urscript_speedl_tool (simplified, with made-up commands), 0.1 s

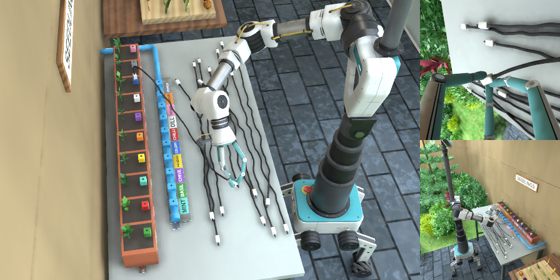R 83 1419 934, 22 73 -64, 35 55 75, 10, tips 0 -13 198, -6 7 193, -10 4 197. Base. Camera 2294, 0 78 62, 100 0 0

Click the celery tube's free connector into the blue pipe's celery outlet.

speedl(in_tool([0.032, -0.067, -0.213, -0.34, 0.46, -0.16]), a=5)
rq_move(194)
set_thumb([0.000, 0.000, 0.000])
set_index([0.000, 0.000, 0.000])
set_middle([0.000, 0.000, 0.000])
set_base([0.000, 0.000, 0.00])
